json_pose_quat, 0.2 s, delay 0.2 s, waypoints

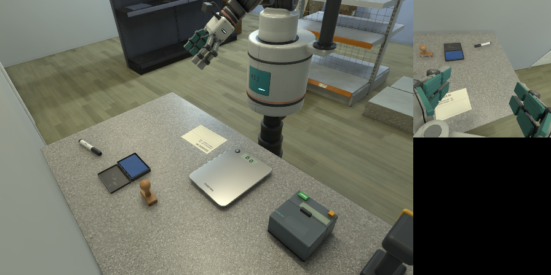R 511 27 288, 68 -33 -65, -43 -90 1, 114. Camera 1007 738 625, -47 -63 -62, -77 63 -7
{"arm": {"position": [0.511, 0.027, 0.288], "rotation": [0.097, 0.887, -0.196, 0.406], "gripper": 0.114}}

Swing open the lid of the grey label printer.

{"arm": {"position": [0.609, 0.115, 0.258], "rotation": [0.039, 0.897, -0.076, 0.433], "gripper": 0.109}}
